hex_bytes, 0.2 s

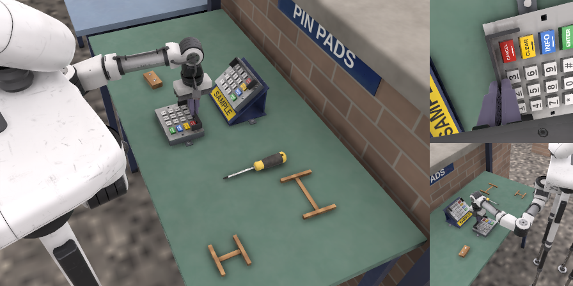R -61 867 948, 0 100 -2, -92 0 -40, 4. Base. Camera 913, 1 73 68, 100 -1 0

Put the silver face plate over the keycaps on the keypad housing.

7FB80980C8178017FDD4D800800800
